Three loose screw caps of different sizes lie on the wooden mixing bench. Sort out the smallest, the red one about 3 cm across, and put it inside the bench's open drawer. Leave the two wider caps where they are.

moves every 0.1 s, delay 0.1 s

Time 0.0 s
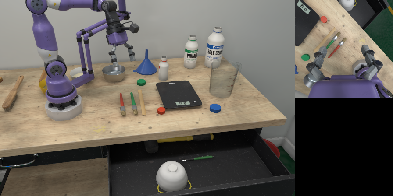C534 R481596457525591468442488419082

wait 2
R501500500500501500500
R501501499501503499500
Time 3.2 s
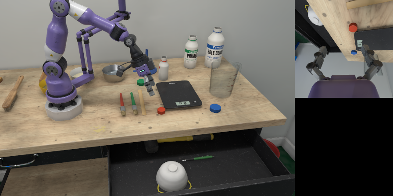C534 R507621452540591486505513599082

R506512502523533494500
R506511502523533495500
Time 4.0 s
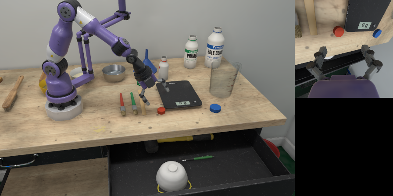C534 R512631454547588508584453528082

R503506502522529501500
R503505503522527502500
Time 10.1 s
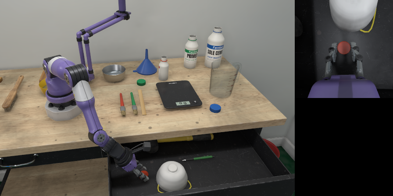C534 R498684403555583511520500402032

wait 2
R500501500
R500504500
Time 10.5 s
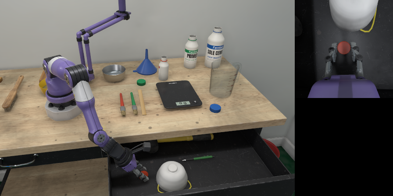C534 R498684403555583511520500402032

R500506500
R500506500
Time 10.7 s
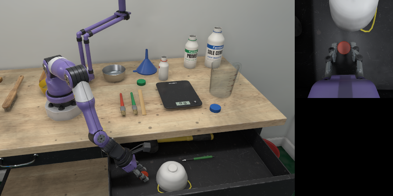C534 R498684403555583511520500402032

R500500500
hold
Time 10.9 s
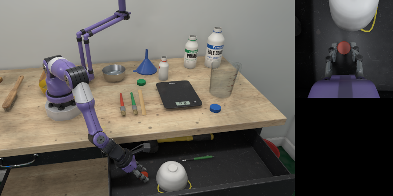C534 R498685403555583512520500402032

hold
hold
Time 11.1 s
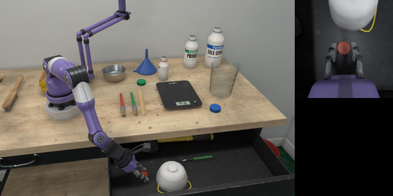C534 R498684403555583511520500402032

hold
hold
R500500500500500500519
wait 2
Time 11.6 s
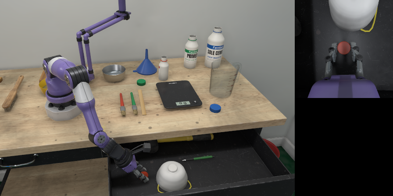C534 R498685403555583511520500402032

hold
hold
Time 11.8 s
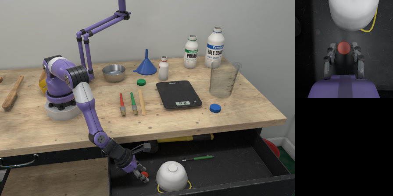C534 R498685403555583511520500402047

hold
R500497500
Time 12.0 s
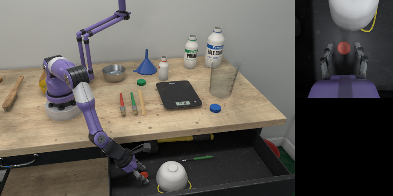C534 R498685403555583511520500402051

R500490500
R500482500
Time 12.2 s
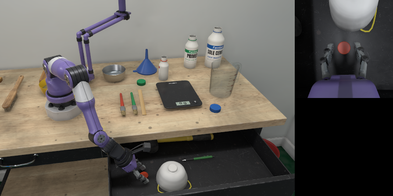C534 R498683403555583511520500402051

R500473500
R499464501
